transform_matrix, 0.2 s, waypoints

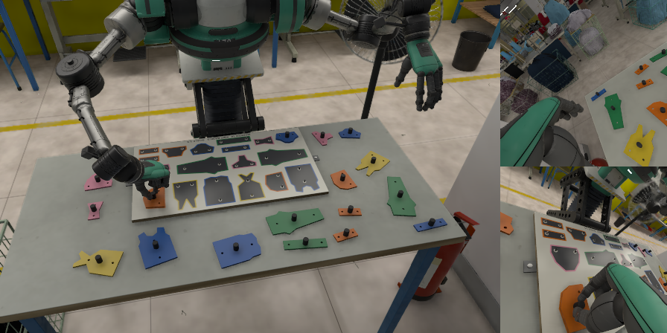R 502 -257 24, 1 0 -100, -76 64 0, 2, tips 15 34 124, 16 57 126, 7 45 63, -10 42 56, -22 41 51. L 466 448 227, -1 -1 -100, -100 -8 1, 96, tips 15 12 123, 21 -106 124, 4 -106 125, -12 -107 122, -28 -104 102. Base. Camera 1261 -135 783, -72 14 -68, 19 98 0
right matrix: -0.645 -0.765 0.005 0.502 -0.765 0.645 0.001 -0.257 -0.004 -0.003 -1.000 0.024; gripper: 0.002; thumb: 0.015 0.034 0.124; index: 0.016 0.057 0.126; middle: 0.007 0.045 0.063; ring: -0.010 0.042 0.056; little: -0.022 0.041 0.051
left matrix: 0.080 -0.997 -0.005 0.466 -0.997 -0.080 -0.009 0.448 0.009 0.006 -1.000 0.227; gripper: 0.096; thumb: 0.015 0.012 0.123; index: 0.021 -0.106 0.124; middle: 0.004 -0.106 0.125; ring: -0.012 -0.107 0.122; little: -0.028 -0.104 0.102
base: 0.000 0.000 0.000

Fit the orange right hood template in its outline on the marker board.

right matrix: -0.645 -0.764 0.006 0.502 -0.764 0.645 0.000 -0.257 -0.004 -0.005 -1.000 0.022; gripper: 0.000; thumb: 0.016 0.040 0.122; index: 0.017 0.051 0.124; ring: -0.011 0.042 0.056; little: -0.021 0.041 0.051
base: 0.001 0.000 0.000
